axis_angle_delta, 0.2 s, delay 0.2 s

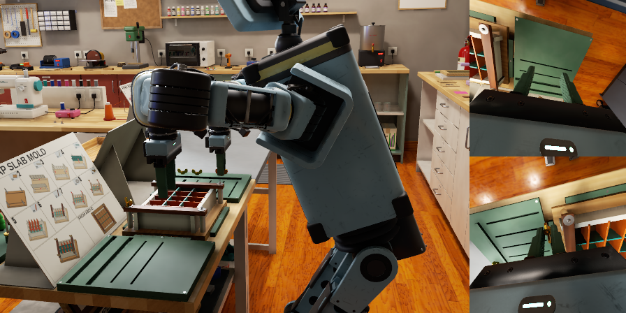R 319 -182 95, -1 -1 -100, -1 100 -1, 14. L 347 256 183, -1 0 -100, 0 100 0, 50. Base. Camera -27 1306 555, 19 -95 -26, -98 -19 -2

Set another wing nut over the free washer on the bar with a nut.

right position: 0.2 10.2 1.1; rotation: 0.86 -0.27 -0.43 0.6; gripper: 0.0
left position: 0.0 0.0 0.0; rotation: -0.92 -0.36 -0.15 0.1
